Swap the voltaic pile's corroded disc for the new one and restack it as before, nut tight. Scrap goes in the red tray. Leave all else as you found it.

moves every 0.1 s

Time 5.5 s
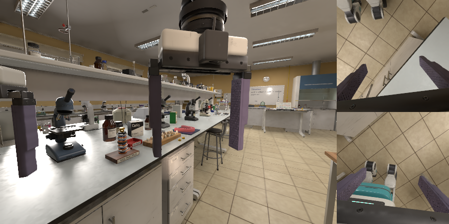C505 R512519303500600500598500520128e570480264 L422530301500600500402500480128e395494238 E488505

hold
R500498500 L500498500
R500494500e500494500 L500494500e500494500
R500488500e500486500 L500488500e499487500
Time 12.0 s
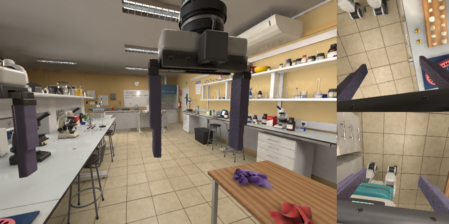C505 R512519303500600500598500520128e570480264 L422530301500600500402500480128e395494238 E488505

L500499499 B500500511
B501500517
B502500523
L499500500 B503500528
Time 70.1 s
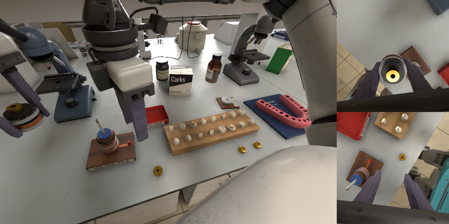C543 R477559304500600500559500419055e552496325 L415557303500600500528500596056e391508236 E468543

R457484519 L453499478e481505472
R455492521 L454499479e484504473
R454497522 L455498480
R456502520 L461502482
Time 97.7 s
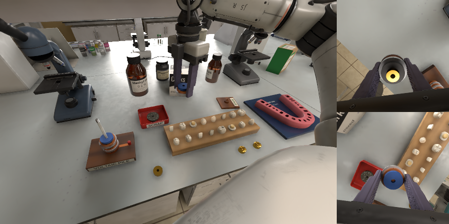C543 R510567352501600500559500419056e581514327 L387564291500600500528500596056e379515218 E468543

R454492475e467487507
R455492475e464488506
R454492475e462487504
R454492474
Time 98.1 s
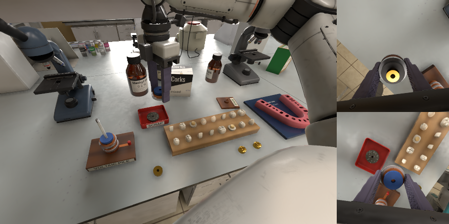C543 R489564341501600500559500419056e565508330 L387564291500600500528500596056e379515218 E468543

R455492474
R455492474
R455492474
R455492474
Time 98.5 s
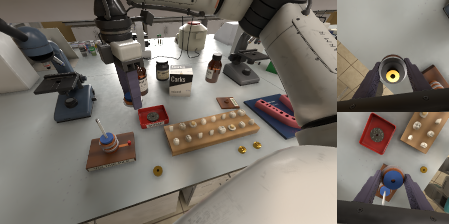C543 R469561329501600500559500419056e546504329 L387564291500600500528500596056e379515218 E468543

R455493475e456491488
R456493476e458492485
R460495478e461495485
R470503483
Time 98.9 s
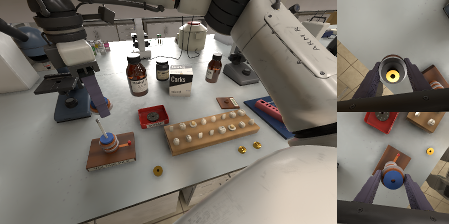C543 R451560319501600500559500419056e527501323 L388564291500600500528500596056e379516218 E468543

R481512489
R491515495
R497513499
R500507499
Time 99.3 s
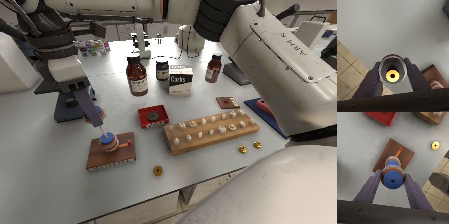C543 R447566317500600500559500419056e522504322 L388564291500600500528500596056e379516218 E468543

hold
hold
hold
R501501500
R500504500
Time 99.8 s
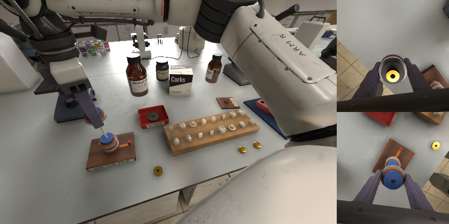C543 R447567317500600500559500419056e522504322 L387564291500600500528500596056e379515218 E468543

R500506500
R500505500
hold
R501499500
hold
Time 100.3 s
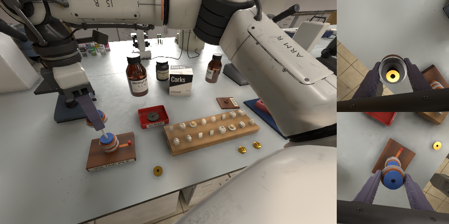C543 R447569317500600500559500419056e522505323 L387564291500600500528500596056e379515218 E468543

hold
R500499500
R500500500
R500503500
R500505500
hold
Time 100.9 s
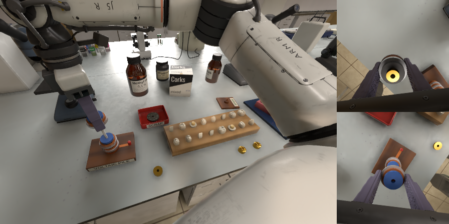C543 R447570317500600500559500419056e522506323 L387564291500600500528500596056e379515218 E468543

R501501499
R501502499
R501503499
hold
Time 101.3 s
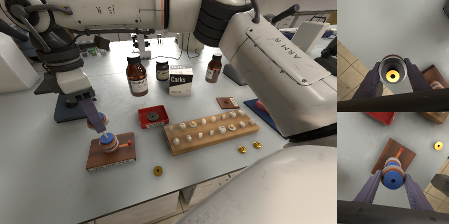C543 R447572317500600500559500419056e522506323 L387564291500600500528500596056e379515218 E468543

hold
hold
R500501500
R500503500
R500506500
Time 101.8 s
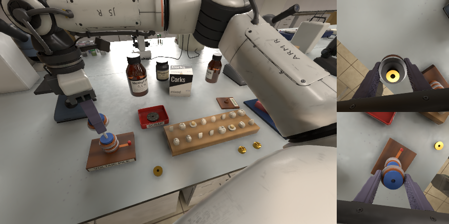C543 R447573317500600500559500419056e522507323 L387564291500600500528500596056e379515218 E468543

R501508500
R501509500
R500511500
R500517500
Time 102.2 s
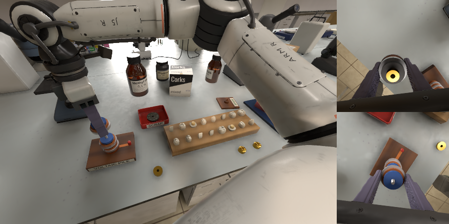C543 R447577317500600500559500419056e522509324 L387564291500600500528500596056e379516218 E468543

R501522499
R501523499
R501521500
R500515500
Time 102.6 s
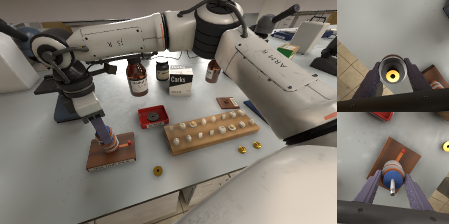C543 R447588317500600500559500419056e522514326 L388564291500600500528500596056e379515218 E468543

R500509500
R500504499
hold
hold
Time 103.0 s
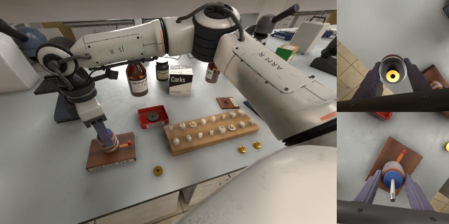C543 R447590317500600500559500419056e521515326 L387564291500600500528500596056e379516218 E468543

R501501499500500500520
hold
hold
hold
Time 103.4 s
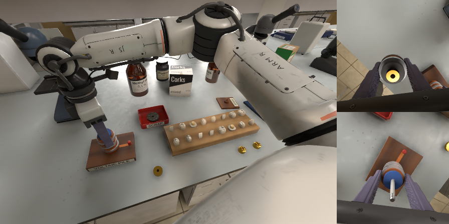C543 R447590317500600501559501419061e521515326 L387564291500600500528500596056e379516218 E468543

hold
R500500500
R500495500
R500486500
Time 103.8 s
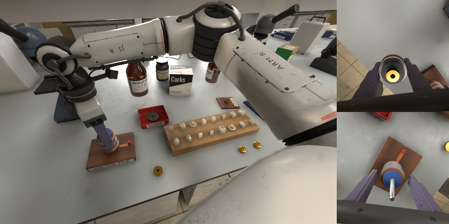C543 R447589317500600500559500419076e521515326 L387564291500600500528500596056e379516218 E468543

R500473500e501485495
R500461500e502480493
R500454500e501479492 L503498501
R501451500 L509497504
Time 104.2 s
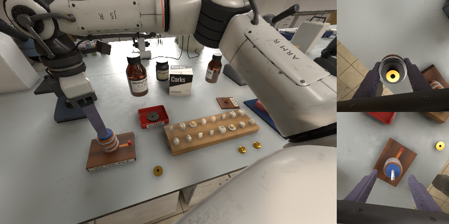C543 R447571317500600500559500419076e522507324 L388564291500600500527500596056e379515219 E468543

R509456496 L517497508
R524467489 L524496511
R537481484 L532495514e510492517
R545497480 L540494517e513491522
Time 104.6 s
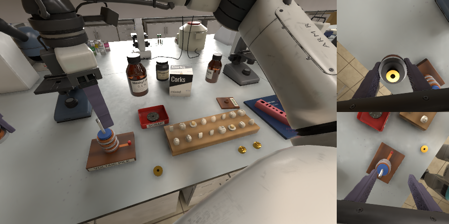C543 R459559312499600501559501419076e531499323 L400562296500600500528500596056e382513224 E468543

R547512479 L544493520e516491526
R545524480 L546493521e519491528
R541532481 L547494521e522491529
R538536482 L547493521e524492529
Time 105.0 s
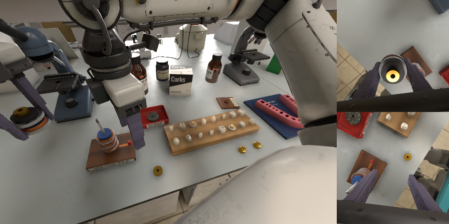C543 R477570303499600501559501419076e547501328 L421560306500600500528500596056e391510237 E468543

R534539484 L546493521e527492528
R528542487 L545494521e529493527
R521543490 L541496519e528495525
R514542494 L536499516e524498520
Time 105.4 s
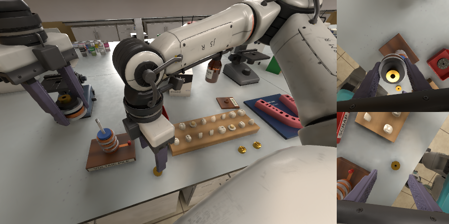C543 R488588298500600501559501419076e555508331 L440559314500600499528501596056e403507249 E468543

R508537496 L527506512e518501515
R504527498 L517513508
R501516499 L509515504
L504513501
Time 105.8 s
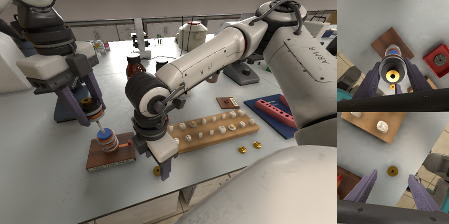C543 R490599297500600500559500419076e554514333 L447565318500600500528500596056e408509254 E468543

L501508500
hold
R500500500 L500499500
hold
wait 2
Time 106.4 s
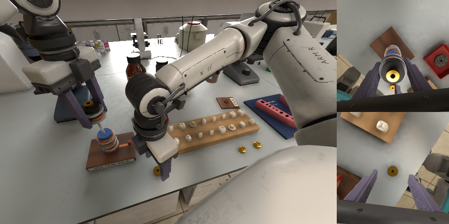C543 R490599297500600500559500419076e554514333 L447566318500600500528500596056e408510254 E468543

L501501499
L501504499
L500505499
L500503499
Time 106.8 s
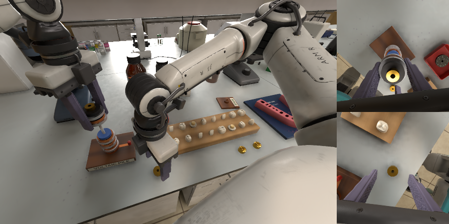C543 R490599297500600500559500419076e554514333 L447568317500600500528500596056e407511254 E468543

L500501499
hold
L500499500
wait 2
L500501500
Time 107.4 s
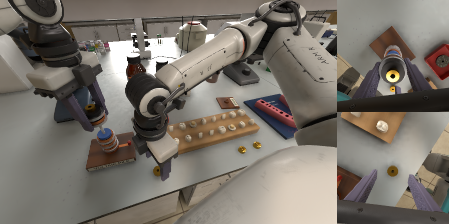C543 R490599297500600500559500419076e554514333 L447569317500600500528500596056e407511254 E468543

L500504500
L500505500
L500505500
hold
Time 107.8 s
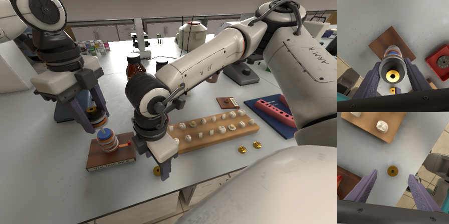C543 R490599297500600500559500419076e554514333 L447572317500600500528500596056e407513255 E468543

hold
hold
hold
L501504500
L501510499
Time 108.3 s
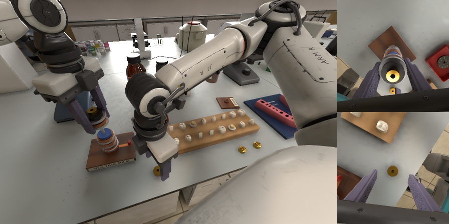C543 R490599298500600500559500419076e554514333 L447573317500600500528500596056e406513255 E468543

L500513499
L500511499e499503501
L500506500
hold
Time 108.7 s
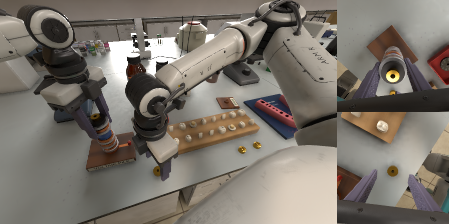C543 R490599297500600500559500419076e554514333 L447578317500600500528500596056e406515255 E468543

hold
hold
L500503500
L500508500
L500510499
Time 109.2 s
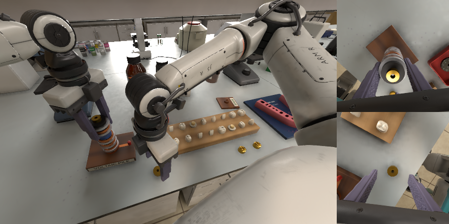C543 R490599297500600500559500419076e554514333 L447580317500600500528500596056e405517255 E468543

L500509499
L500508500
L500505500
L500502500
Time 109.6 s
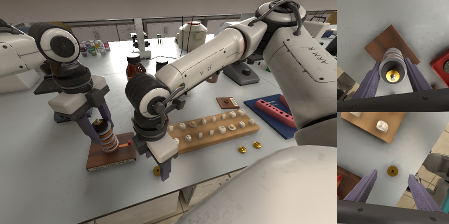C543 R490599297500600500559500419076e554514333 L447584317500600500528500596056e405519255 E468543

hold
hold
R500506500500496500476 L500500500500500500524
R500512500500492500500
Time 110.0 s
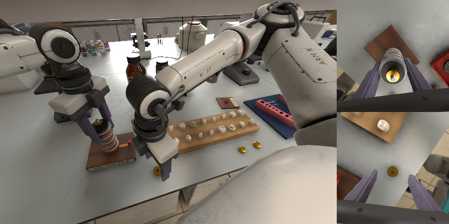C543 R490601298500600500562500422076e554515333 L447584317500600500528500596056e405519255 E468543

R501519501500492500500
R501524501500493500500e496510503
R500521500e495508502
R500514500500499500500e496506501
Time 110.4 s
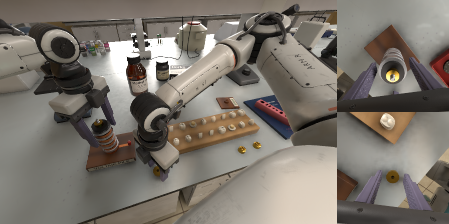C543 R490610298500600500568500427052e552519334 L447584317500600500528500596080e405519255 E468543

R500507500
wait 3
R500499500500500500460
R500500500500500500460
R500500500500500500460
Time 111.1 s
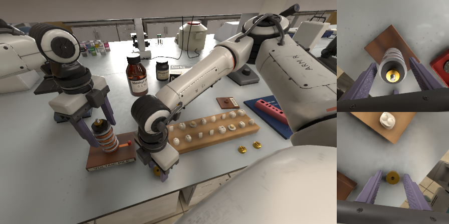C543 R490611298500600500568500427052e551520334 L447584317500600500528500596080e405519255 E468543

hold
R500500500500500500469
hold
L500496500
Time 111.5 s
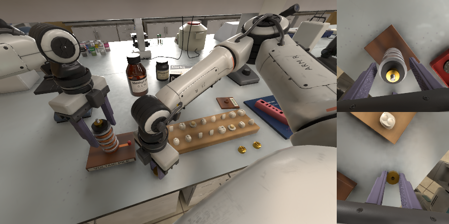C543 R490611298500600500568500427029e551520334 L447584317500600500528500596080e405519255 E468543

L500488500
R500495500 L500476500e504485498
R500486500 L500464500
R500475500500499500500 L500456499
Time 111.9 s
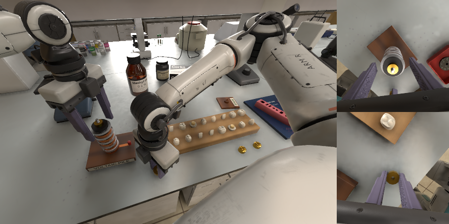C543 R490608298500600500568500427029e552518334 L447574317500600500528500596080e406513254 E468543

R499463500 L499452499
R499455500500496500500 L490455496
R497449501500491500500 L477462489e493482486
R495450502500487499500 L465474484e483487480
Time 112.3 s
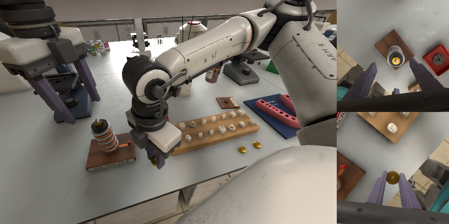C543 R489589298499600500573501432029e556510332 L442555315500600500528500596080e406505251 E468543

R494456502500484499500 L457488480e475497477
R493463503500483500500 L453497479e471503473
R493469503500483500500 L452500479e472504472
R492474503500482500500 L452500479e476504472
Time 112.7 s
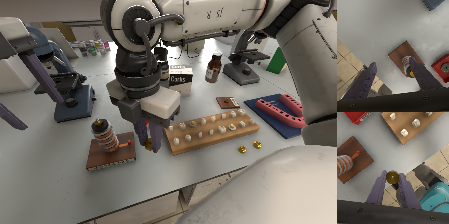C543 R487572299500600500588500453029e556504329 L422552306500600501528499596080e394505239 E468543

R490477505500482500500 L452500478e480498470
R487480506500482500500 L452500478e483497470
R484482507500482500500 L453500479e484502473
R481485508500482500500 L455503480e485507476
